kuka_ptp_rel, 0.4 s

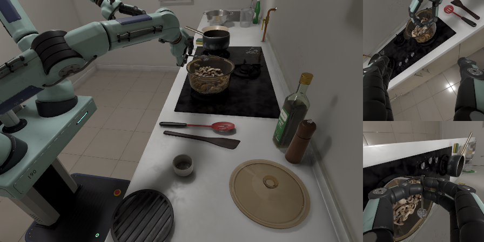R joints -32 74 31 43 -32 51 -44, 631 448 206, 12 72 -68, 19 66 73, 0, tips 0 -13 159, 15 9 160, -15 9 160. L joints 11 -34 -27 131 -3 37 -7, 370 503 309, 74 0 -67, -37 -83 -41, 152, tips 0 92 177, 15 -91 178, -15 -91 178. Torso joints 523. Camera 807 -479 581, -18 74 -64, 98 19 -6

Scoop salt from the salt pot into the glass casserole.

R: PTP_REL {A1 5.58, A2 3.16, A3 8.20, A4 0.50, A5 8.03, A6 -6.72, A7 2.11}
